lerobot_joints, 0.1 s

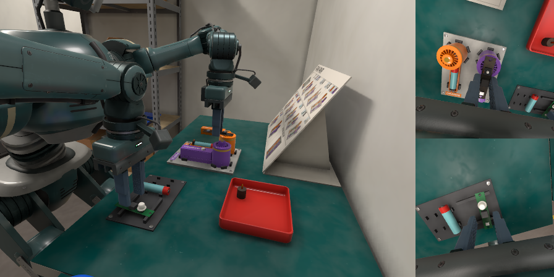R joints 113 48 -109 137 -80 79 -89, 301 -158 847, 0 -1 -100, -11 -99 1, 30. L joints 112 32 -101 108 108 -85 73, 406 93 905, -1 0 -100, 0 -100 0, 17. Torso joints 256. Base. Camera 529 -477 1114, -23 90 -37, 96 27 4
{"right_j1.pos": 113.4, "right_j2.pos": 47.9, "right_j3.pos": -109.0, "right_j4.pos": 136.5, "right_j5.pos": -80.1, "right_j6.pos": 78.8, "right_j7.pos": -88.5, "right_grip.pos": 28, "left_j1.pos": 112.2, "left_j2.pos": 31.7, "left_j3.pos": -101.1, "left_j4.pos": 108.0, "left_j5.pos": 108.4, "left_j6.pos": -85.4, "left_j7.pos": 73.5, "left_grip.pos": 16, "t1.pos": 256.4, "forward.pos": 0.0, "left.pos": 0.0, "turn_left.pos": 0.0}

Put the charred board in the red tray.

{"right_j1.pos": 113.6, "right_j2.pos": 48.0, "right_j3.pos": -108.8, "right_j4.pos": 136.5, "right_j5.pos": -79.7, "right_j6.pos": 78.9, "right_j7.pos": -88.7, "right_grip.pos": 28, "left_j1.pos": 110.7, "left_j2.pos": 22.2, "left_j3.pos": -101.1, "left_j4.pos": 96.6, "left_j5.pos": 108.7, "left_j6.pos": -84.9, "left_j7.pos": 71.4, "left_grip.pos": 12, "t1.pos": 254.4, "forward.pos": -0.1, "left.pos": 0.1, "turn_left.pos": 0.0}
